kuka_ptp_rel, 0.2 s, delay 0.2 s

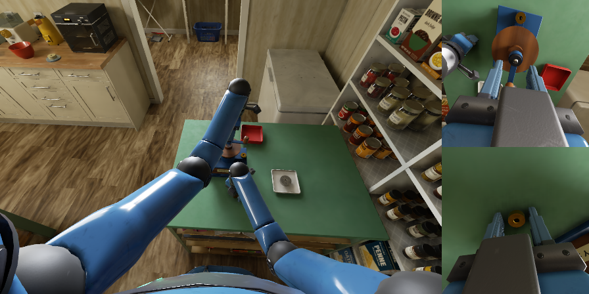R joints -24 12 80 0 -92 -120, 476 -45 14, 0 -1 -100, 59 81 -1, 46. L joints -23 51 61 -6 -113 112, 647 -5 268, 1 10 -100, 100 2 2, 44. Torso joints 845. Base. Camera 105 2 864, 61 4 -79, 6 -100 0

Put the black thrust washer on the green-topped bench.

R: PTP_REL {A1 0.10, A2 0.05, A3 -0.12, A4 0.04, A5 0.05, A6 -0.10}
L: PTP_REL {A1 -0.12, A2 0.18, A3 -0.34, A4 -0.01, A5 0.11, A6 0.13}
